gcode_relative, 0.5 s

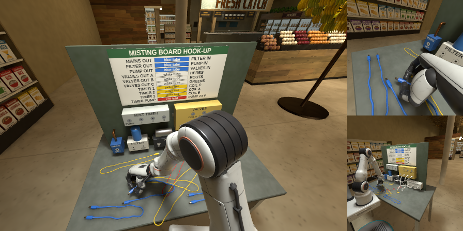R 348 402 820, -32 24 -92, 62 78 -1, 0, tips 24 49 155, 27 78 157, 10 63 92, -14 60 81, -31 59 74. Base. Camera 28 162 1584, 81 3 -59, 4 -100 0

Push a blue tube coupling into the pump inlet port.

G91 G1 X52.1 Y-37.1 Z26.1 A-13.7 B-11.9 C-22.3 S0.0
M100 (thumb) 0.2 2.3 -0.9
M100 (index) 0.1 -3.1 -1.6
M100 (ring) 0.3 0.1 1.0
M100 (little) 0.5 -0.3 0.9
